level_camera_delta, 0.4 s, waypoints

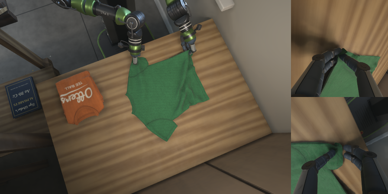R -51 955 410, 1 100 -1, 9 1 100, 20, tips 0 -19 145, 12 18 146, -12 18 146. L 233 939 435, 25 92 -32, 50 -40 -76, 0, tips 0 6 146, 12 -3 148, -12 -4 147. Base. Camera 973, 0 98 19, 100 0 0

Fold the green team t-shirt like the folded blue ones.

R499503494501500500489t500505500i500494500m500494500 Lt500475486i500521489m500520489 B500500500
